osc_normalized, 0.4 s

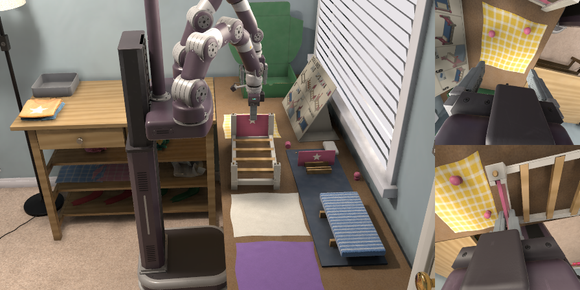R 339 118 900, 0 1 -100, -10 -99 -1, 10. L 362 287 993, 0 -1 -100, -100 -1 0, 94. Base. Camera 50 -1794 1876, 6 86 -50, 100 -8 -2

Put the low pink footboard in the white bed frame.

[-0.002, -0.001, 0.000, 0.000, 0.000, 0.000, 0.36, 0.000, 0.000, 0.000, 0.000, 0.000, 0.000, -1.00, 0.000, 0.000, 0.000]
